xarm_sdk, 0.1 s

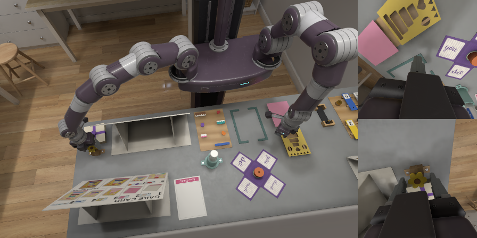R 249 -692 63, 1 0 -100, -2 -100 0, 64. L 337 220 93, -6 5 -100, 71 -70 -7, 0. Base. Camera 668 -259 1005, -47 2 -88, 14 99 -5
right.set_servo_cartesian([249.1, -692.1, 63.2, 180.0, -0.7, -0.9])
right.set_gripper_position(579)
left.set_servo_cartesian([336.8, 220.1, 92.9, -175.8, 0.4, 45.4])
left.set_gripper_position(0)
base.move(0.0, 0.0, 0.0)

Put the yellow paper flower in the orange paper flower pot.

right.set_servo_cartesian([249.2, -692.7, 59.8, 179.8, -0.8, -0.9])
base.move(0.1, 0.0, 0.0)
